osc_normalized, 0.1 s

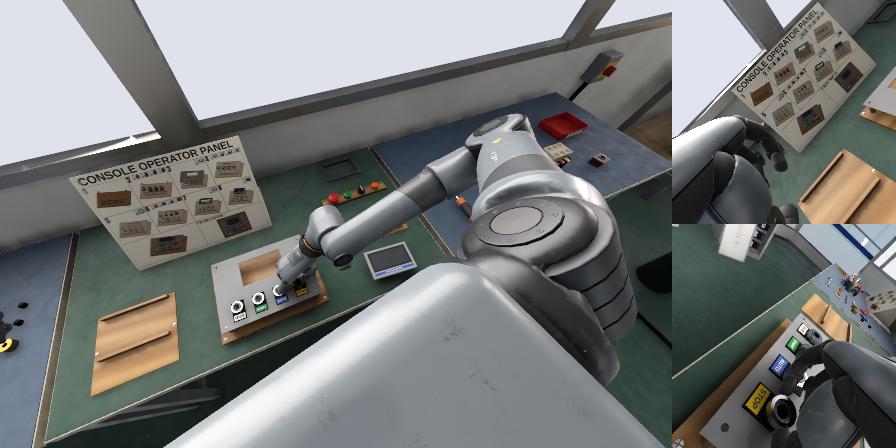R 360 -74 59, 1 1 -100, 8 100 1, 18, tips 17 22 108, 26 71 109, 6 44 72, -13 40 65. L 419 392 291, 0 0 -100, -91 42 0, 19, tips 18 -21 108, 26 -70 109, 6 -44 75, -13 -40 67. Base. Head -33 57. Camera 109 -39 715, 45 -29 -84, -54 -84 0

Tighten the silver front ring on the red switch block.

[0.003, -0.001, 0.000, 0.005, -0.004, 0.189, 0.62, 0.000, 0.000, 0.000, 0.000, 0.000, 0.000, 0.000, -0.001, 0.011, 0.000, 0.000, 0.000, 0.000, 0.000, 0.000, 0.000, 0.000, 0.000, 0.59, 0.000, 0.000, 0.000, 0.000, 0.000, 0.000, 0.000, 0.000, 0.000, 0.000, 0.000, 0.000, 0.000, 0.000, 0.000, 0.000, 0.000]
